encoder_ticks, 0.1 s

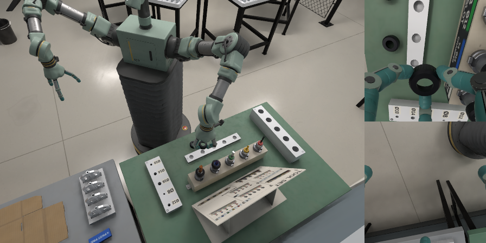R joints -25 134 20 118 -79 74 107, 397 -335 238, 0 0 -100, 0 100 0, 142, tips 0 -82 147, 71 41 147, -71 41 147. L joints -36 133 5 99 -71 61 77, 445 454 154, 0 -1 -100, 15 99 -1, 35, tips 0 25 146, 22 -13 146, -23 -13 146. Torso joints 338. Base. Camera 972 519 1044, -56 -19 -80, -32 95 1
1763,3573,2274,3391,1153,2893,3266,142,0,-82,147,71,41,147,-71,41,147,1641,3558,2109,3175,1245,2746,2930,35,0,25,146,22,-13,146,-23,-13,146,338,0,0,2048

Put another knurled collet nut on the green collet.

1762,3573,2274,3392,1152,2892,3267,142,0,-82,147,71,41,147,-71,41,147,1662,3565,2061,3106,1293,2782,3142,20,0,15,143,11,-7,142,-11,-6,142,339,0,0,2048
